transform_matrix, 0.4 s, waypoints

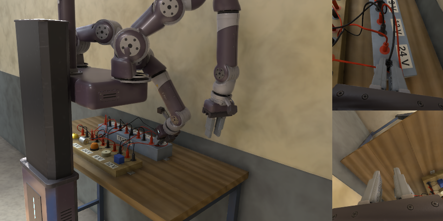R 289 -368 1036, 7 18 -98, -95 33 0, 27. L 323 -63 907, 18 69 -70, 97 -25 0, 11. Base. Camera -508 -902 1348, 70 67 -25, 70 -71 5
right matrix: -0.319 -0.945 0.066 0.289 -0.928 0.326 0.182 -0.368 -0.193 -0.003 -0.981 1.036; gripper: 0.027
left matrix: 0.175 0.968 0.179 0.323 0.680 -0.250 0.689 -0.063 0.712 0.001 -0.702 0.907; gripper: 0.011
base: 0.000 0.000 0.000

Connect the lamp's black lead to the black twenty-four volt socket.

right matrix: -0.320 -0.945 0.065 0.289 -0.928 0.326 0.182 -0.368 -0.193 -0.002 -0.981 1.036
left matrix: 0.178 0.968 0.176 0.323 0.685 -0.251 0.684 -0.062 0.706 -0.001 -0.708 0.898; gripper: 0.000
